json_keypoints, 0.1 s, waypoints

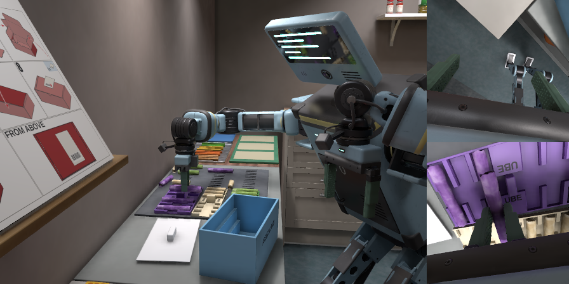R 535 -315 71, 0 0 -100, -50 -87 0, 19. L 401 358 230, 0 0 -100, 0 -100 0, 110. Base. Camera 940 996 519, -35 -91 -21, -93 36 0
{"right": {"points": [535.3, -315.2, 190.7, 545.0, -298.0, 70.7, 525.5, -332.2, 70.6]}, "left": {"points": [400.5, 358.1, 350.1, 401.0, 292.6, 230.4, 401.1, 422.6, 229.8]}, "base": [0.0, 0.0, 0.000]}

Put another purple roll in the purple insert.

{"right": {"points": [571.1, -293.1, 184.7, 580.4, -276.9, 64.5, 560.5, -310.8, 64.8]}, "left": {"points": [401.3, 357.2, 349.7, 401.0, 292.1, 229.7, 401.1, 422.1, 229.6]}}
